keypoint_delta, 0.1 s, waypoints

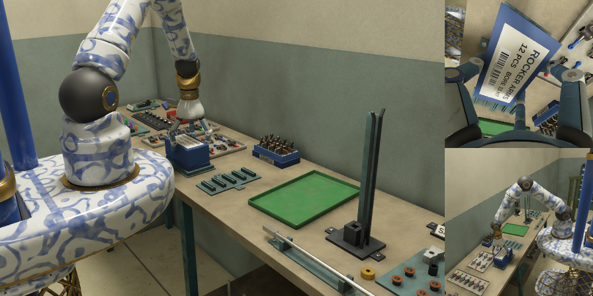R -115 468 1238, -1 100 2, 83 0 56, 80, tips 0 -64 146, 34 22 146, -32 24 145. Base. Camera 539, -1 37 93, 100 4 0

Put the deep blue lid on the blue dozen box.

R501501499511500510486500494t499534497i499480496m507476494 B500500500
